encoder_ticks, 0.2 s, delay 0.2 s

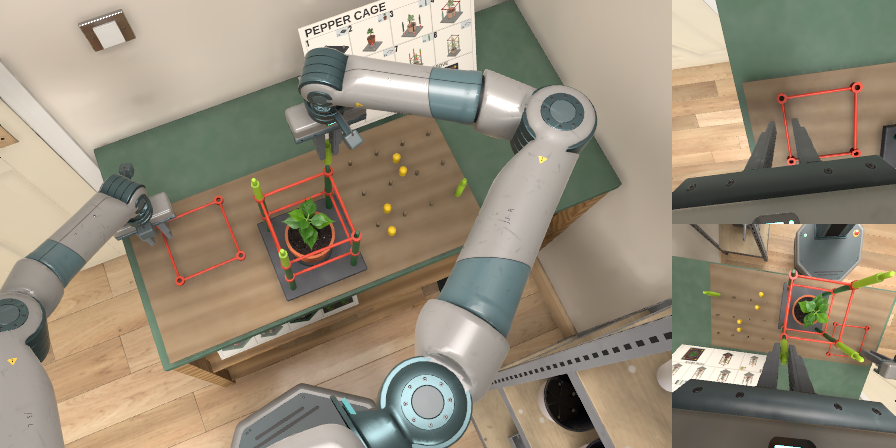R joints 89 65 -91 112 -92 88 58, 539 -392 345, 0 0 -100, 18 98 0, 15. L joints 73 -1 -116 51 92 -60 47, 674 -21 62, 0 0 -100, -16 -99 0, 30. Torso joints 911. Base. Camera 114 -140 1428, 26 -16 -95, -54 -84 0
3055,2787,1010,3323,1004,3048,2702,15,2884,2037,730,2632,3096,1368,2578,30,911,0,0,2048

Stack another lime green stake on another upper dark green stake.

3032,2785,1003,3319,984,3025,2701,1,2884,2037,730,2631,3096,1368,2578,30,911,0,0,2048
